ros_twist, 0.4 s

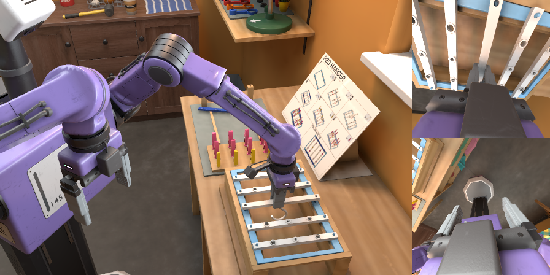R 346 -97 424, 0 0 -100, 0 -100 0, 94. L 529 315 130, 0 0 -100, 63 -78 0, 15. Base. Camera 752 -411 910, -42 68 -60, 86 51 -2

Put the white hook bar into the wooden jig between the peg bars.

right_twist: {linear: {x: 0.000, y: 0.000, z: 0.000}, angular: {x: 0.00, y: 0.00, z: 0.00}}
right_gripper: {position: 0.094}
left_twist: {linear: {x: 0.000, y: 0.000, z: -0.019}, angular: {x: 0.00, y: 0.00, z: 0.00}}
left_gripper: {position: 0.009}
cmd_vel: {linear: {x: 0.000, y: 0.000}, angular: {z: 0.000}}
